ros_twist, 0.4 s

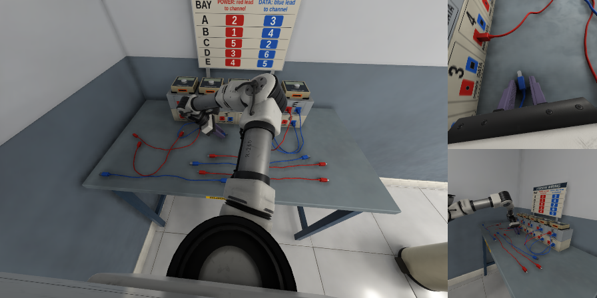R 791 65 16, 12 -63 -76, -98 -19 0, 28. Base. Head 5 50. Camera 246 7 545, 64 6 -76, 9 -100 0

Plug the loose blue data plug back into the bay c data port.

twist: {linear: {x: 0.000, y: 0.000, z: 0.000}, angular: {x: 0.00, y: 0.00, z: 0.00}}
gripper: {position: 0.000}
cmd_vel: {linear: {x: 0.000, y: 0.000}, angular: {z: 0.000}}
head: {pan: 0.00, tilt: 0.00}
